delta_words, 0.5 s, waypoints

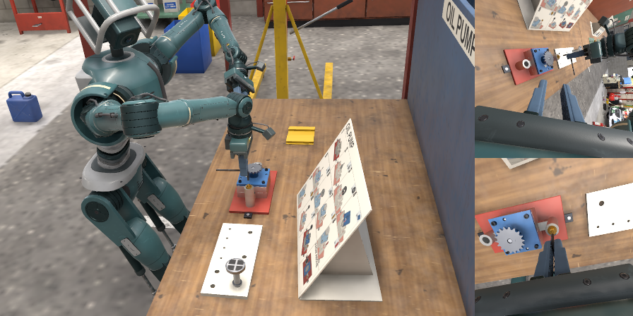R -38 750 1193, 0 100 0, -16 0 -99, 4. L -34 669 1461, 6 51 -86, -54 -71 -45, 24. Base. Camera 1743, -4 51 86, 100 8 0

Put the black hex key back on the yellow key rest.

R down 12 away 1 tipleft 1 close 4 L right 0 B500500500
